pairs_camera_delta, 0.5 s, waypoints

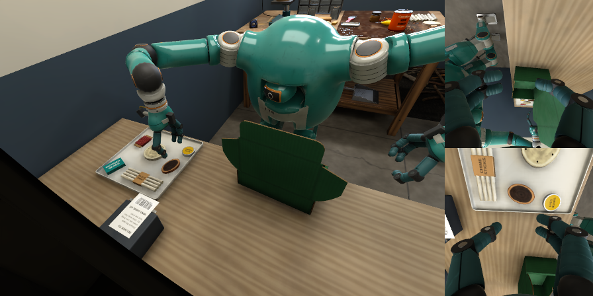R -169 -6 694, 8 73 68, 37 -65 66, 58, tips 0 -38 145, 12 37 146, -12 36 146. L 433 46 540, -37 50 78, -47 62 -62, 49, tips 0 34 130, 12 -32 130, -12 -32 130. Base. Camera 576, -8 -73 -67

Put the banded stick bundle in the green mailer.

R: position x=-97 y=+83 z=+11 rotation rx=+0.0 ry=+4.2 rz=+3.7 grip=+1 thumb thumb_x=+0 thumb_y=+0 thumb_z=+0 index index_x=+0 index_y=+0 index_z=+0 middle middle_x=+0 middle_y=+0 middle_z=+0 | L: position x=-1 y=+0 z=+0 grip=+1 thumb thumb_x=+0 thumb_y=+0 thumb_z=+0 index index_x=+0 index_y=+0 index_z=+0 middle middle_x=+0 middle_y=+0 middle_z=+0 | base forward=+0 left=+0 turn_left=+0.0
